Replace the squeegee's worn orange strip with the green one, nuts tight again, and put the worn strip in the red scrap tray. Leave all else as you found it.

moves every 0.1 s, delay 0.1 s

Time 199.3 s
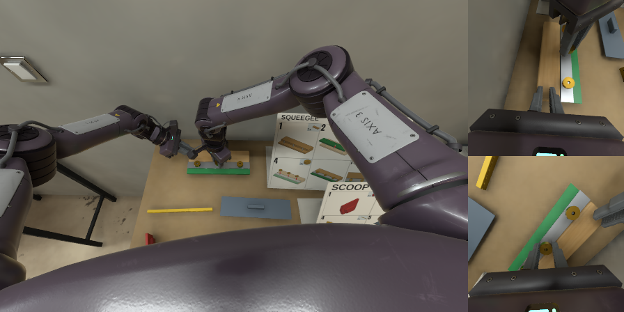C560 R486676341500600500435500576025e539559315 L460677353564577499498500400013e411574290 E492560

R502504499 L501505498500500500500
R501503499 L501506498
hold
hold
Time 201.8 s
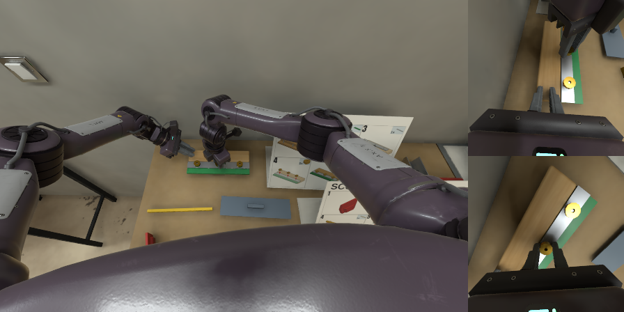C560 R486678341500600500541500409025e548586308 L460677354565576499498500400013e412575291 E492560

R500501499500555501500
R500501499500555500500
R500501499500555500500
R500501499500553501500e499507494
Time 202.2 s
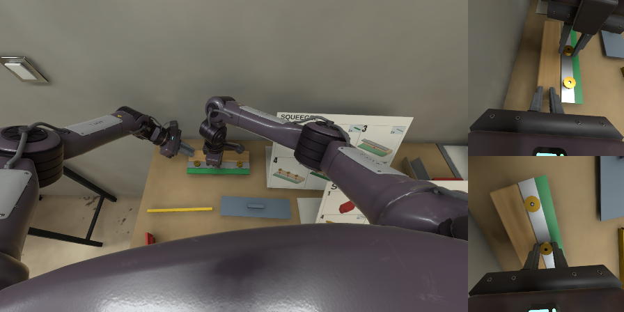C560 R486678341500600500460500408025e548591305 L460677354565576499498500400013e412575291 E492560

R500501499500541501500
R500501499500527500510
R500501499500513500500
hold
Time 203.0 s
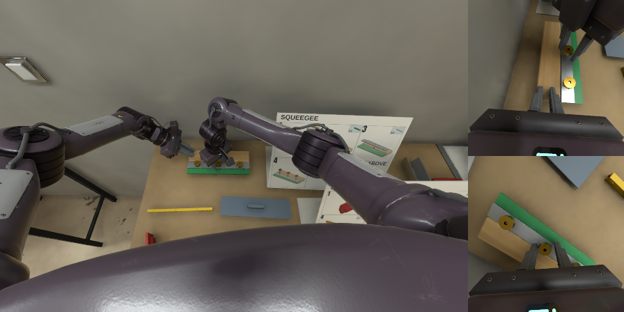C560 R486679341500600500424500435035e547593303 L460678354565576499498500400013e413575291 E492560

R502499500500480500500
R501499500500461500500
R501499500500451500500
R501499500500447500500
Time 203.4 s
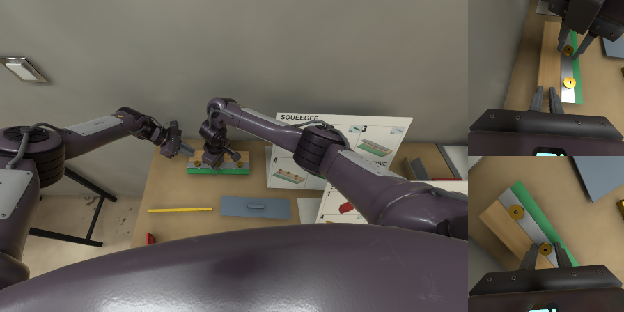C560 R486678341500600500465500406035e548591305 L460678354565576499498500400013e413575291 E492560

R501500500499446500500
R500499500500445500500
R500499500500445501500
R501500499500446500500
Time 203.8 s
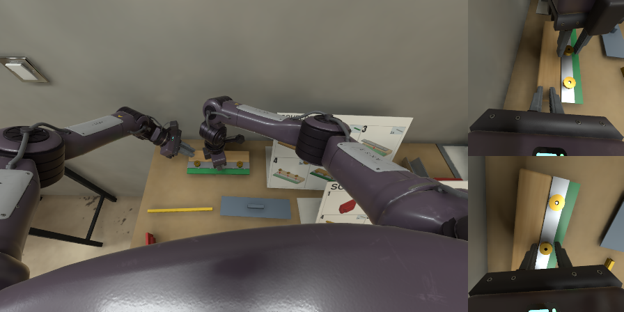C560 R486678341500600500547500412035e548586308 L460678354565576499498500400013e413575291 E492560

R502500500500446500500
R501499500500446500500
R501499500500446500500
R500499500500445500500
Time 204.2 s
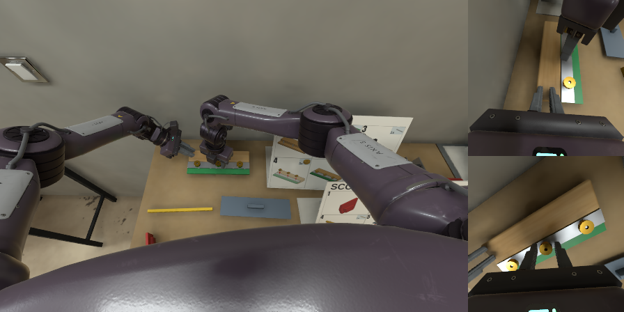C560 R486678341500600500597500475035e547581311 L460678354565576499498500400013e413575291 E492560

R500499500500445500500
R501500499500446500500e494484506
R501500499500446500500
R501499500500446500500
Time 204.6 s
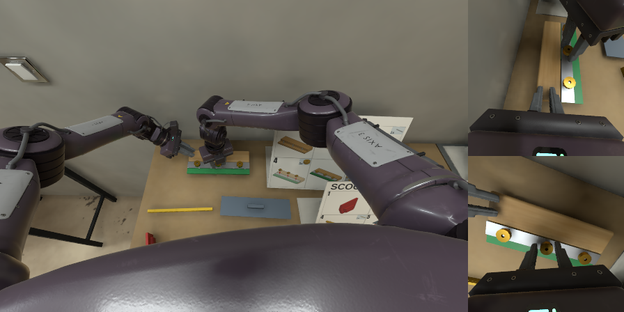C560 R486678341500600501583499556035e545574314 L460678354565576499498500400013e413575291 E492560

R501499500499446500500
R501499500500446500500
R500499500500446501500
R501500500500445500500
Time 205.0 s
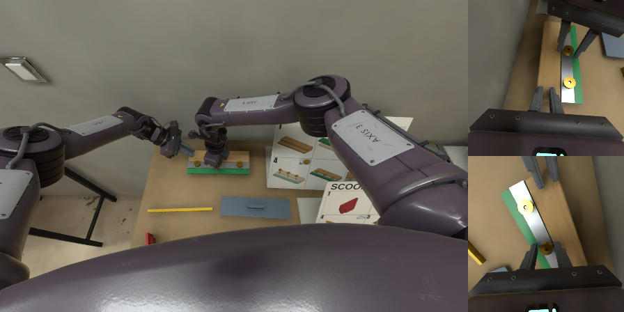C560 R486678341500600500515500599035e543568315 L460678354565576499498500400013e413575291 E492560

R501500500500445500500
R501499499500448500478
R501499500500461500500
R501500500500475500500
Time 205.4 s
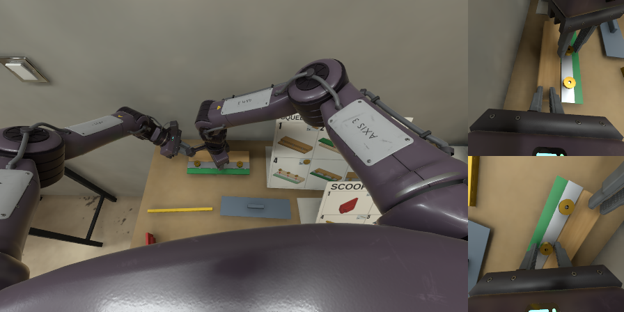C560 R486678341500600500444500583035e539562316 L460678354565576499498500400013e413575291 E492560

R501500500500488500500
R501499500500496500500
hold
hold
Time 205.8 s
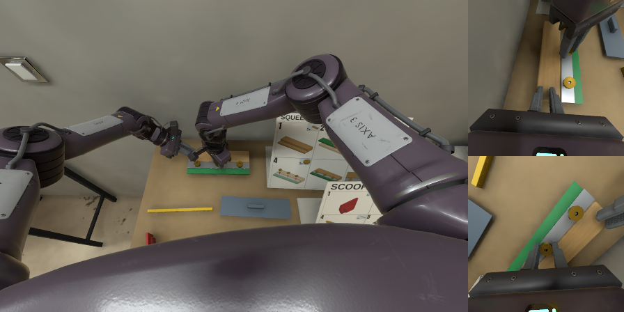C560 R486678341500600500434500576025e538561316 L460678354565576499498500400013e413575291 E492560

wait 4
R501499501
hold
hold
R501499501500521500500
R501499501500542500500
R501499501500550500500
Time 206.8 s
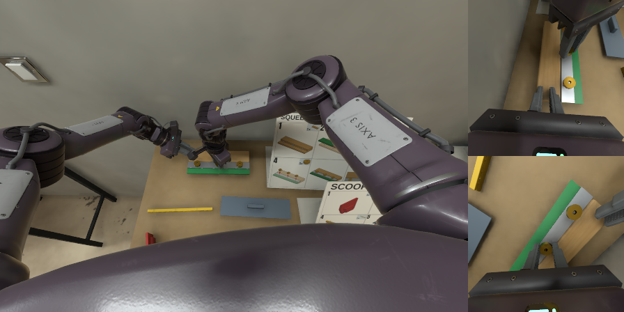C560 R486678341500600500453500588025e540564316 L460678354565576499498500400013e413575291 E492560

R501499500500553500500
R501500500500554501500
R501500500500554501500
R501500500500554500500
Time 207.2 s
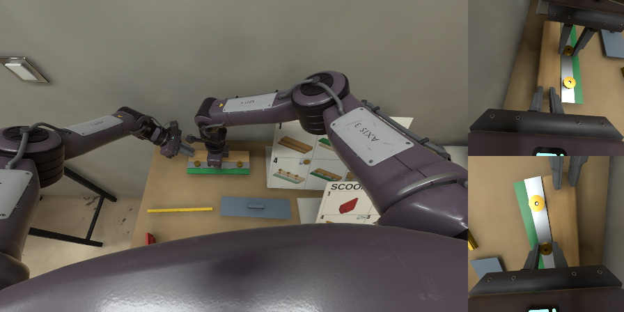C560 R486678342500600500531500595025e544571315 L460678354565576499498500400013e413575291 E492560

R501500500500555500500
R501500499500555500500
R501499499500554500500
R501500499500554500500
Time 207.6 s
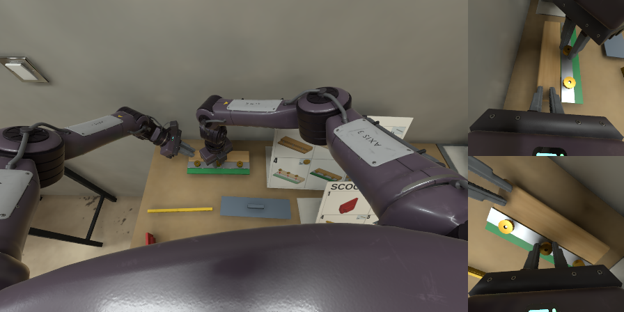C560 R486678342500600500592500540025e546577313 L460678354565576499498500400013e413575291 E492560

R500500499500554500500
R500500499500554500500
R500500499500554500500
R500500499500555500500
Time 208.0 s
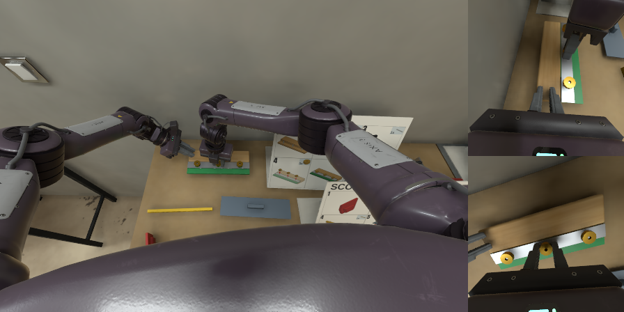C560 R486678342500600500591500459025e547583310 L460678354565576499498500400013e412575291 E492560

R500500499500555500500
R500500499500554500500
R500500499500554500500
R500500499500554500500
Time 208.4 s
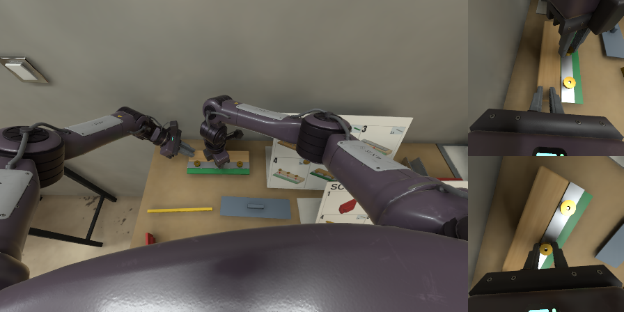C560 R486678342500600500530500405025e548588307 L460678354565576499498500400013e412575291 E492560

R500500500500554500500
R500500500501555500500e498507495
R500500500501552500500
R500500500500540500500
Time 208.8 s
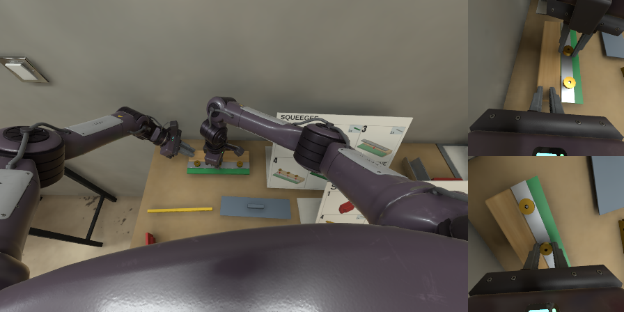C560 R486678342500600500450500413025e548592305 L460678354565576499498500400013e413575291 E492560

R500500500500526500510
R500500500501513500500
hold
hold
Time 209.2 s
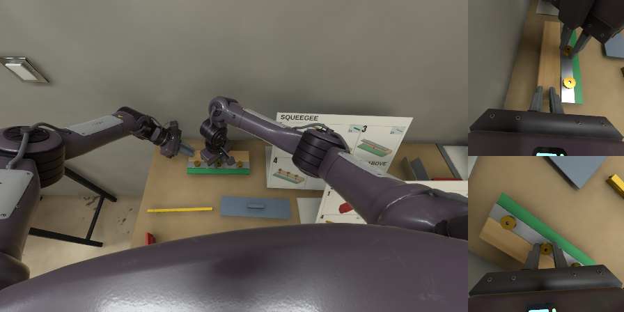C560 R486678342500600500424500435025e548594303 L460678354565576499498500400013e413575291 E492560

hold
hold
R501499500500496500500
R501499500500479500500
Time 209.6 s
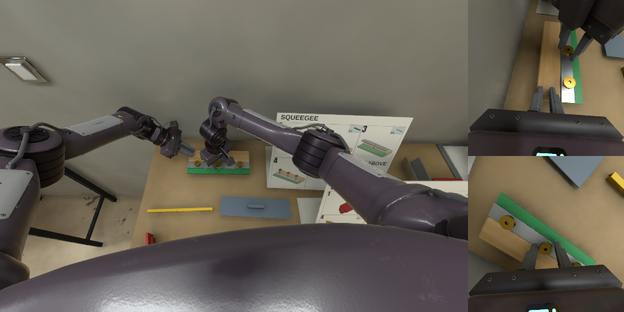C560 R486678342500600500425500434035e548593304 L460678354565576499498500400013e413575291 E492560

R501499500500461500500
R501500499499451500500
R501500499499447500500
R500499500500446500500
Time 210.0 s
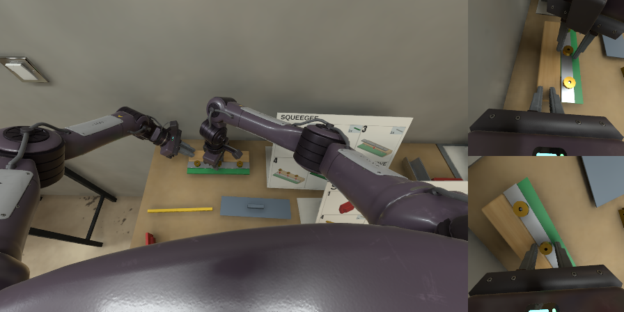C560 R486678342500600500476500403035e547590306 L460678354565576499498500400013e413575291 E492560

R501499500500446501500
R501499499500446500500
R501500500500446500500
R500499500500445500500
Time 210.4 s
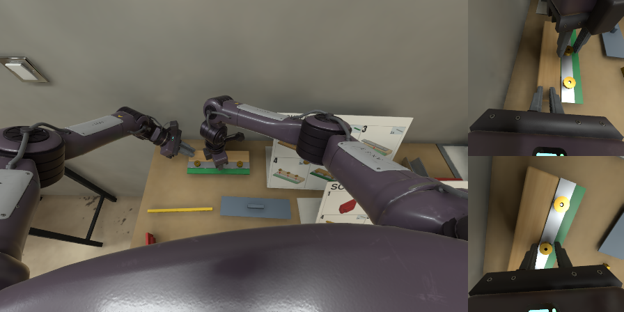C560 R486678341500600500555500417035e547585309 L460678354565576499498500400013e413575291 E492560

R501499500500445500500
R501500500500446500500
R501500500500446500500
R501499499500446500500e495485507
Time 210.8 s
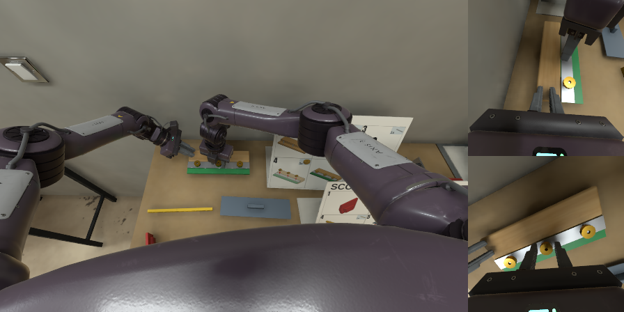C560 R486678342500600500599500486035e546580311 L460678354565576499498500400013e413575291 E492560

R500499499500446500500
R501499500500446500500
R501500500500446500500
R501500500500445500500
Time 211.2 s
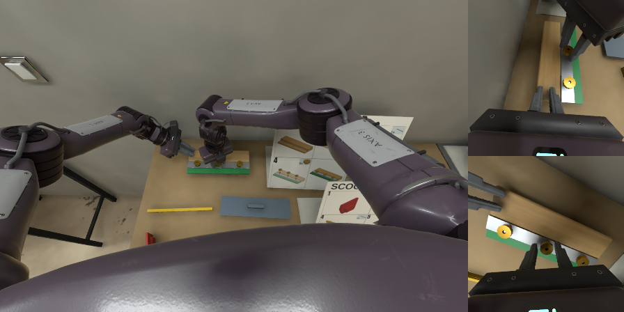C560 R486678342500600501577499564035e545573314 L460677354565576499498500400013e412575291 E492560

R501499500500445500500
R501499500500446500500
R500500499499446500500
R501500499499446500500
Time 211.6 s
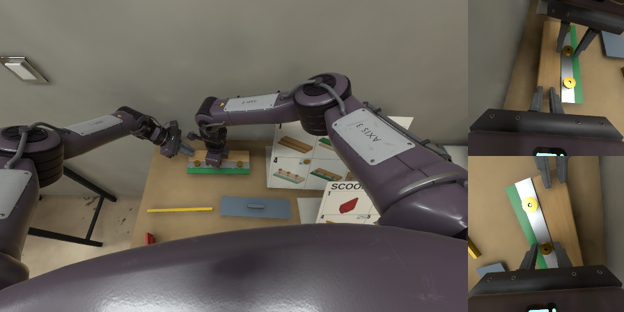C560 R486678342500600501504499600035e542567315 L460677354565576499498500400013e412575291 E492560

R501499500500448500478
R501499500500460500500
R501499500500475500500
R501500500500488500500
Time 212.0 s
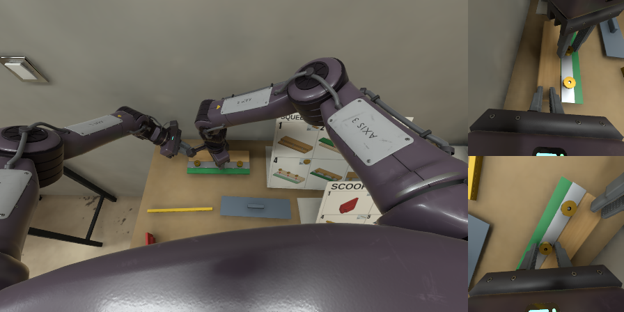C560 R486678341500600500440500580025e539561316 L460677354565576499498500400013e412575291 E492560

hold
hold
hold
hold
R501500500500520500500
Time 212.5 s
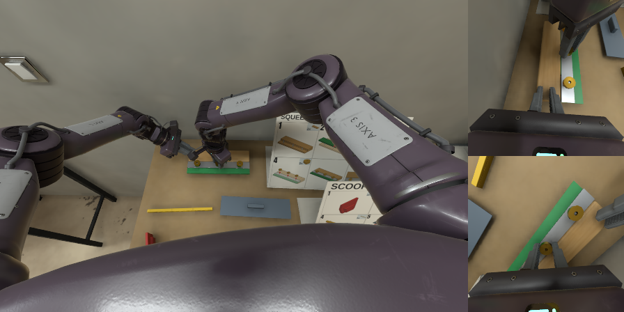C560 R486678342500600500435500576025e538561316 L460677354565576499498500400013e412575291 E492560

R501500500500541500500
R501500500500550501500
R501500500500553501500
R501500500500554500500
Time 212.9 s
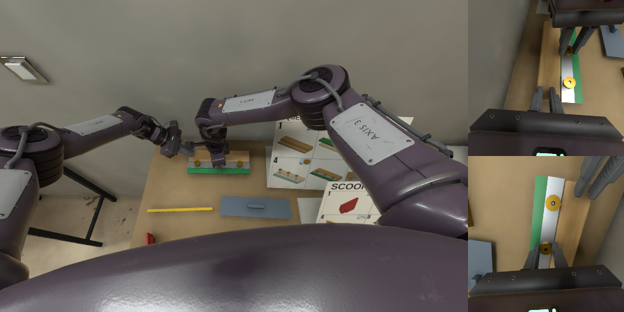C560 R486678341500600500500500600025e542567315 L460677354565576499498500400013e412575291 E492560

R501500500500555500500
R501500500500555500500
R501500499500554500500
R501500499500554500500
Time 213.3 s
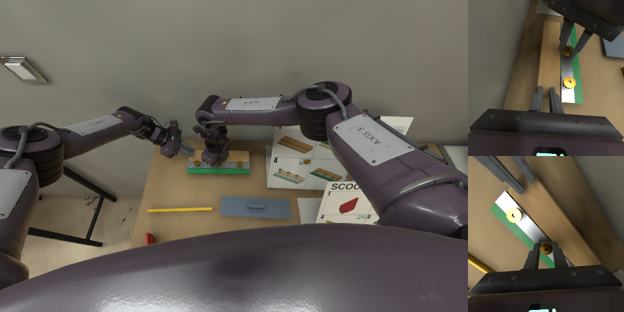C560 R486678342500600500575500567025e545574314 L460677354565576499498500400013e412575291 E492560

R501500499500554500500
R501500499500554500500
R500500499500555500500
R500500499500555500500
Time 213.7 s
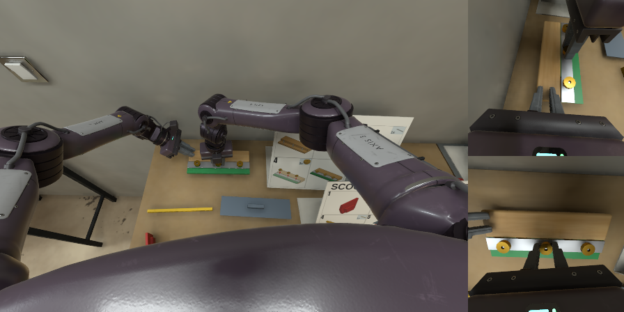C560 R486678342500600500599500489025e547580311 L460677354565576499498500400013e412575291 E492560

R500500499500554500500
R500500499500554500500
R500500499500554500500
R500500499500554501500
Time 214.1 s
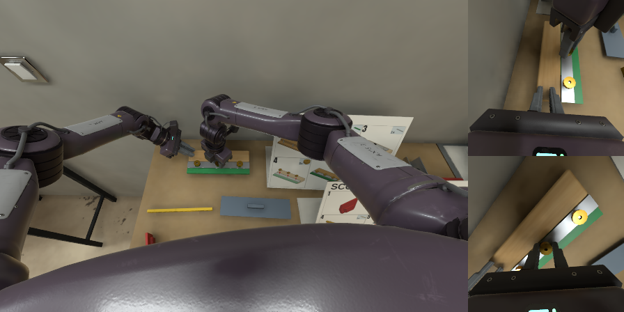C560 R486678342501600500559500419025e548586309 L460677354565576499498500400013e412575291 E492560

R500500499500555501500
R500500499500555501500e498507495
R500500499500554501500
R500500500500554500500
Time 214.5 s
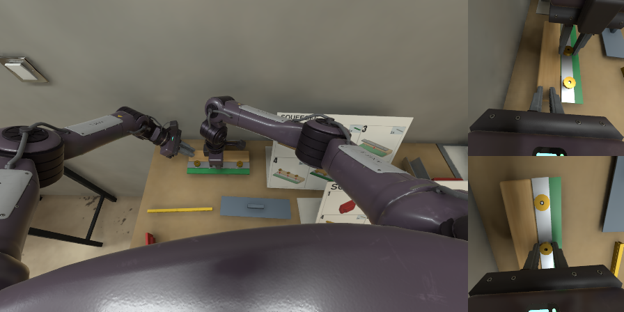C560 R486678341500600500479500402025e548590306 L460678354565576499498500400013e413575291 E492560

R500500500500552500500
R500500500500540500500
R500500500500526500510
R500500500500513501509
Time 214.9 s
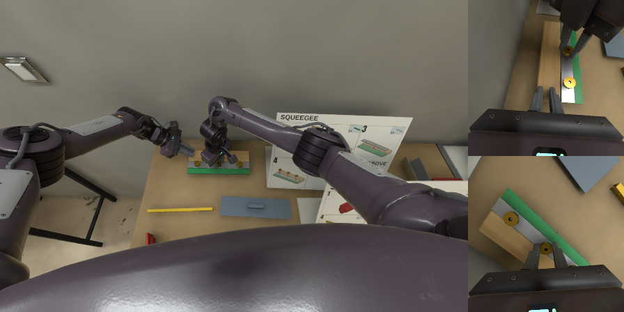C560 R486678342500600500426500433025e547593304 L460678354565576499498500400013e413575291 E492560

hold
hold
hold
hold
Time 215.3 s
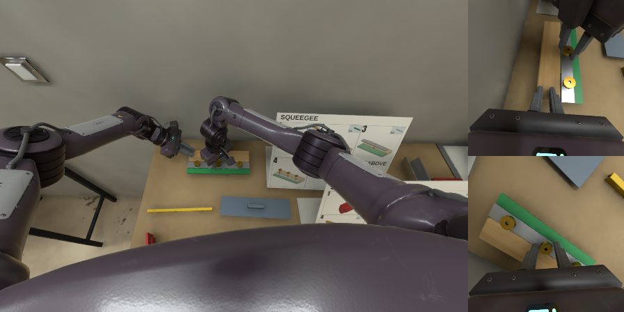C560 R486678342500600500424499435034e548594303 L460678354565576499498500400013e413575291 E492560

R501499499500496500500
R501499499500479500500
R501500500501461500500
R501500500500451500500
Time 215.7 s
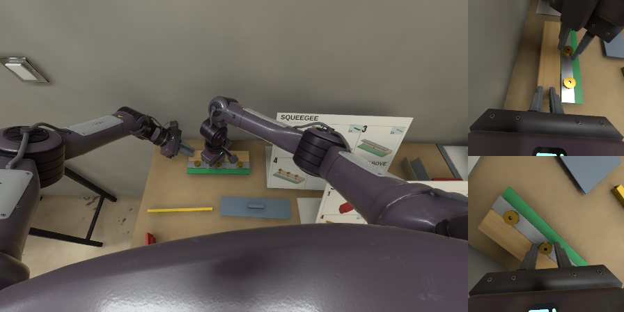C560 R486678342500600500448500415034e548592304 L460678354565576499498500400013e413575291 E492560

R501499499500447500500
R500499500500446500500
R501500500500446500500
R501500500500446500500
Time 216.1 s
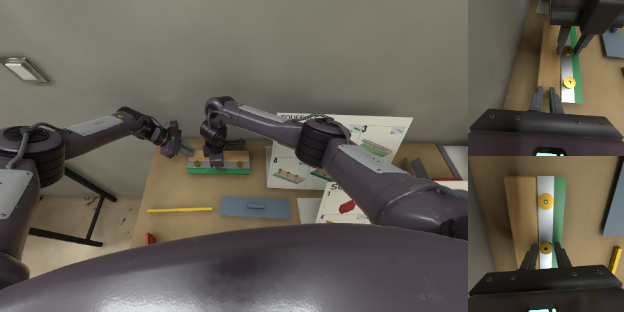C560 R486678342500600500527500404034e548588307 L460678354565576499498500400013e413575291 E492560

R501499500500446500500
R500499500500446500500
R501499499500445500500
R501499499500445500500
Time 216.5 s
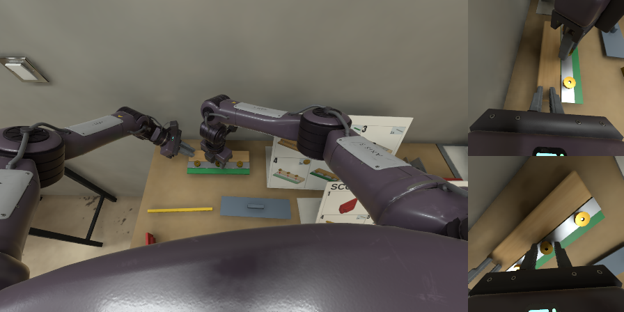C560 R486678341500600500590500456034e547583310 L460678354565576499498500400013e413575291 E492560

R501500500500446500500
R501500500500446500500e495485506
R500499500500446501500
R500499500500446500500
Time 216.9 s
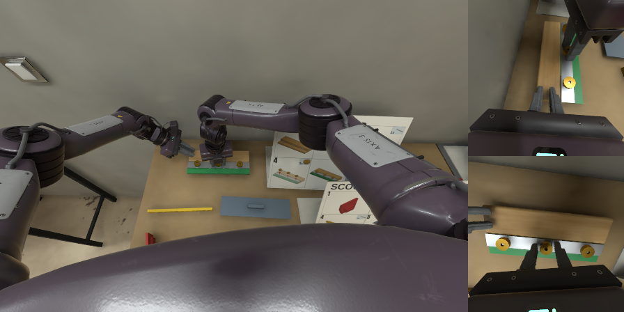C560 R486678342500600500593500537034e546576313 L460678354565576499498500400013e413575291 E492560

R501500499500446500500
R501499500500446500500
R501499500500446500500
R501500499500445500500
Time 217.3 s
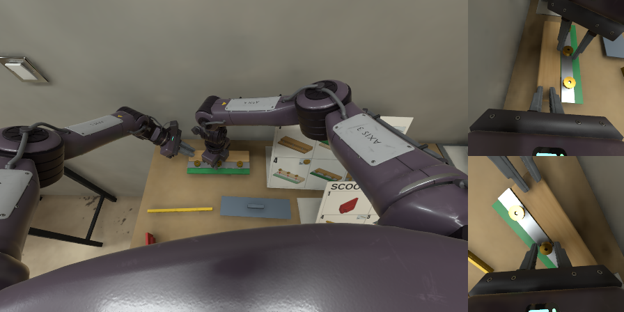C560 R486678342500600500535500594034e543570315 L460678354565576499498500400013e412575291 E492560

R501500499500445500500
R501499500500446500500
R501499500500448500479
R501499500500460500500
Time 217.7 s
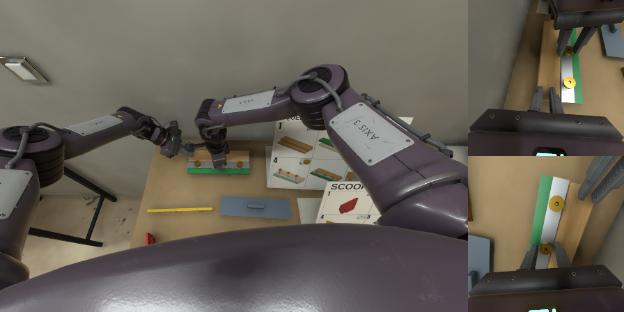C560 R486678342500600501454500589034e540564316 L460678354565576499498500400013e413575291 E492560

R501500500500475500500
R501500499500488500500
hold
hold
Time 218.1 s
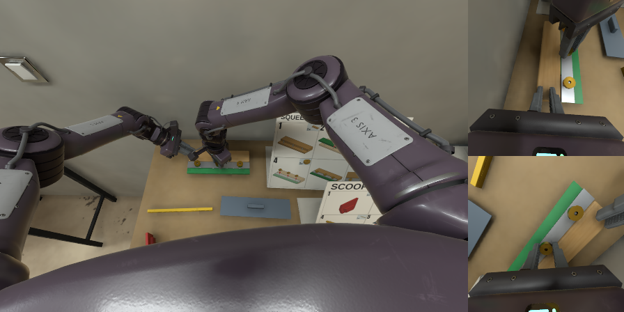C560 R486678341500600500435500576025e539562316 L460678354565576499498500400013e413575291 E492560

hold
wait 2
R501499500500520500500
R501499500500541500500
R501499500500550501500
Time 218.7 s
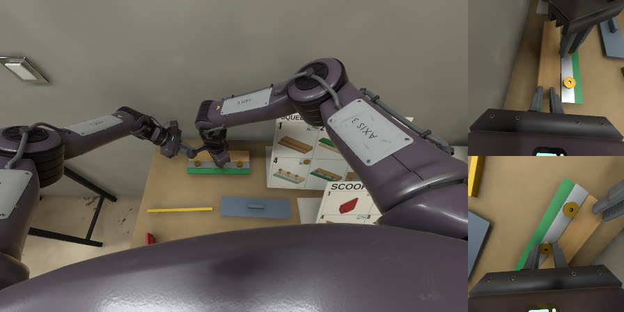C560 R486678341500600500461500592025e540564316 L460678354565576499498500400013e413575291 E492560

R501499500500553501500
R501499500500554500500
R501499500500554500500 L500506497
R501499499500554501500
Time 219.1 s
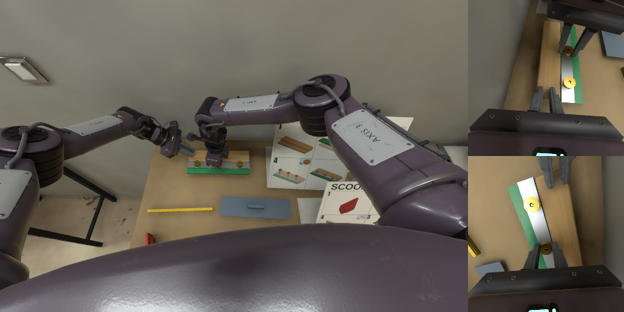C560 R486678341500600500541500591025e544571314 L460678354565576499498500400013e412575291 E492560

R501499499500555501500
R501499499500555500500
R501499499500554500500
R501499499500554500500
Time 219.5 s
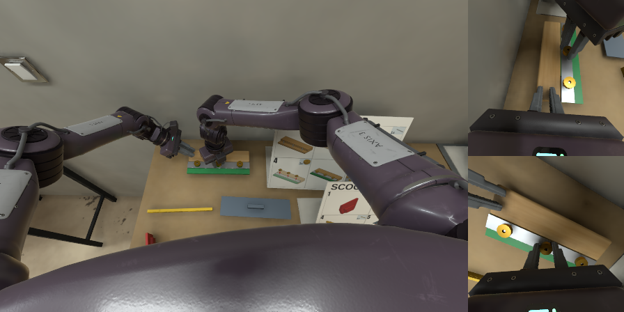C560 R486678341500600501595500530025e546577312 L460678354565576499498500400013e412575291 E492560

R500499499500554501500
R500500499500554501500
R500500499500555501500
R500500499500555501500
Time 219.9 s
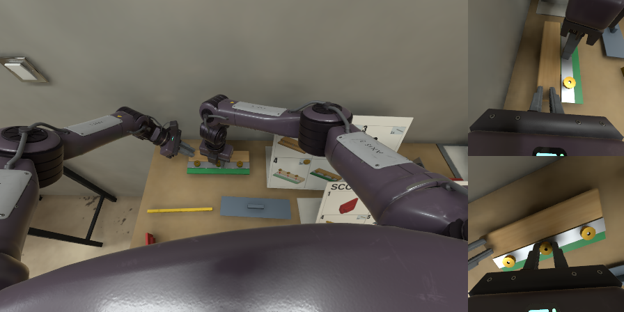C560 R486678342501600500586500449025e547583310 L460678354565576499498500400013e412575291 E492560

R500499499500554501500
R500500499500554501500
R500500499500555501500e499508495
R500500499500555501500
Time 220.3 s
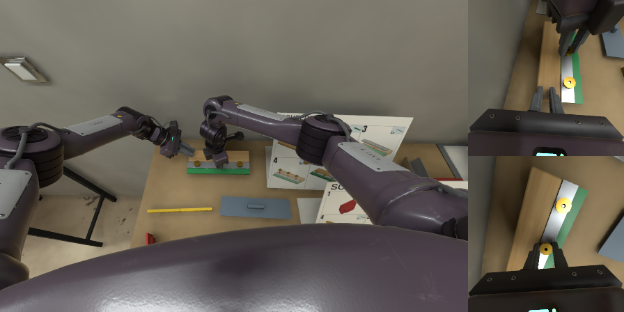C560 R486678341500600500520500402025e548588307 L460678354565576499498500400013e412575291 E492560

R500500499500554501500
R500500499500554501500
R500500500500552500500
R500500500500540500500
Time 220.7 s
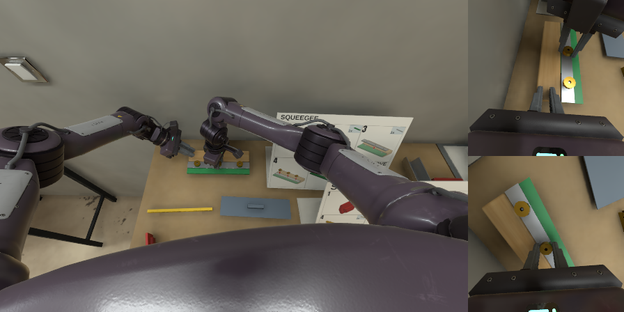C560 R486678341500600500442500418025e548593304 L460678354565576499498500400013e412575291 E492560

R500500500500526500510
R500499500500513500509
R500499500500500501500
R500499500500480501500
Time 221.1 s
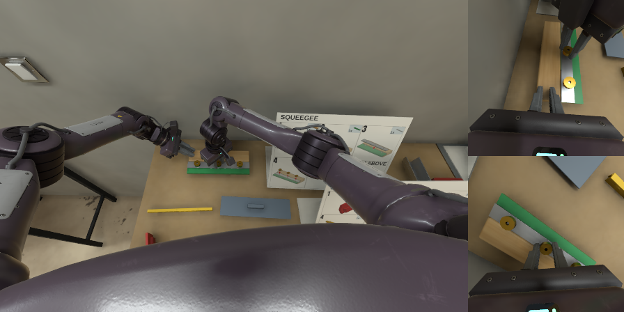C560 R486678341500600500425500433026e548594303 L460678354565576499498500400013e412575291 E492560

R500499500500461500500
R501500500501450500500
R501500499500447500500
R501499499500446500500
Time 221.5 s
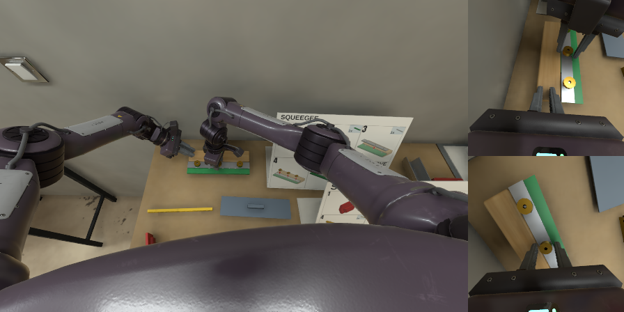C560 R486678342500600500485500401034e548590306 L460678354565576499498500400013e412575291 E492560

R500499500500445500500
R501500500500445500500
R501500500500446500500
R501499499500446500500e497486508
